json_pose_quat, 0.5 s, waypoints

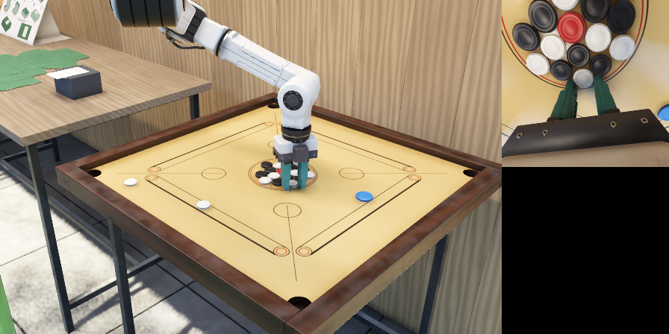R 676 -28 14, 0 0 -100, 89 -46 0, 30. Base. Camera -151 -767 626, 60 65 -46, 73 -68 0
{"arm": {"position": [0.676, -0.028, 0.014], "rotation": [0.000, 0.855, 0.519, 0.001], "gripper": 0.030}, "base": [0.000, 0.000, 0.000]}

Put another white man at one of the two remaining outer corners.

{"arm": {"position": [0.676, -0.028, 0.022], "rotation": [0.000, 0.855, 0.519, 0.002], "gripper": 0.046}}
